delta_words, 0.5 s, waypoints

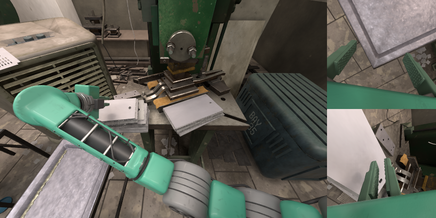R -234 341 364, 12 64 76, 9 -77 64, 14. L -401 523 -146, -25 94 23, 68 0 73, 104. Base. Head -47 47. Camera 1232, 0 73 68, 100 0 0

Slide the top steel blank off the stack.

R left 18 down 13 away 2 ccw 1 L right 1 tipaway 0 B500500500
